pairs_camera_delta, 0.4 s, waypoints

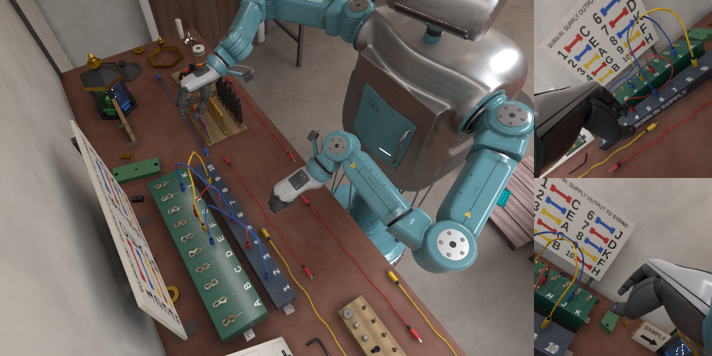R -210 -171 921, -28 81 52, -79 12 -61, 10, tips 16 29 125, 16 64 126, 6 43 74. L 37 71 853, -16 57 80, 83 -36 42, 11, tips 15 -29 124, 15 -65 125, 6 -44 75. Base. Camera 890, -2 -56 -83

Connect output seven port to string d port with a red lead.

R: position x=+79 y=+9 z=+41 rotation rx=+27.9 ry=+1.8 rz=+8.2 grip=+1 thumb thumb_x=+0 thumb_y=+0 thumb_z=+0 index index_x=+0 index_y=+0 index_z=+0 middle middle_x=+0 middle_y=+1 middle_z=+0 | L: position x=+38 y=+43 z=-14 rotation rx=-18.0 ry=+12.8 rz=-10.5 grip=+1 thumb thumb_x=+0 thumb_y=+0 thumb_z=+0 index index_x=+0 index_y=+0 index_z=+0 middle middle_x=+0 middle_y=+0 middle_z=+0 | base forward=+0 left=+0 turn_left=+0.0
